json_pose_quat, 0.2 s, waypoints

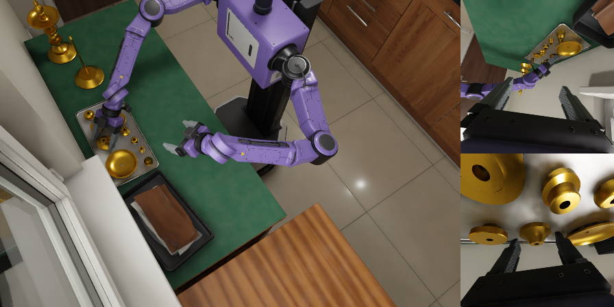R 745 -26 33, 58 28 -77, -44 90 0, 71. L 534 214 259, 29 -76 -58, 93 36 0, 93. Base. Camera 752 721 1335, -28 -30 -91, -83 56 7
{"right": {"position": [0.745, -0.026, 0.033], "rotation": [0.334, -0.212, 0.915, 0.077], "gripper": 0.071}, "left": {"position": [0.534, 0.214, 0.259], "rotation": [0.378, 0.502, 0.733, -0.261], "gripper": 0.093}, "base": [0.000, 0.000, 0.000]}

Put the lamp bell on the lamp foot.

{"right": {"position": [0.744, -0.026, 0.027]}}
